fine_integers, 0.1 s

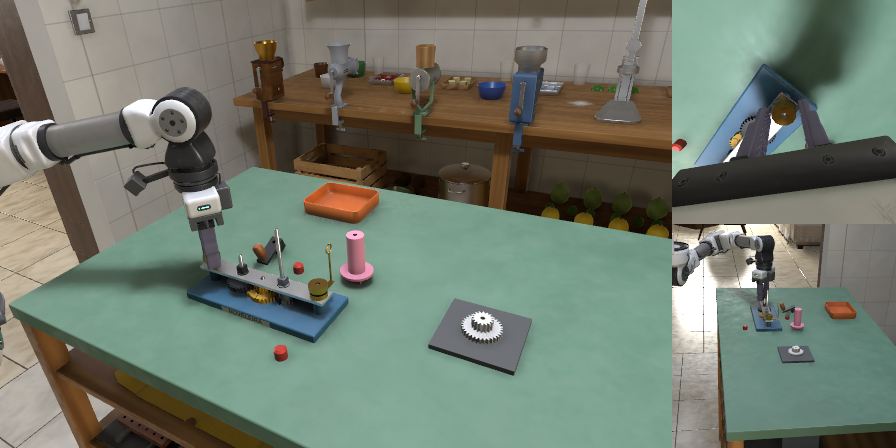R 595 -62 61, 0 0 -100, 74 67 0, 35. Base. Camera 51 -495 458, 82 33 -47, 34 -94 -6
59534,-6177,6084,-12787,-28638,-36,3506,0,0,0

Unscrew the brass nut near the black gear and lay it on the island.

59497,-6194,6112,-12866,-28641,-36,6,-18,11,0
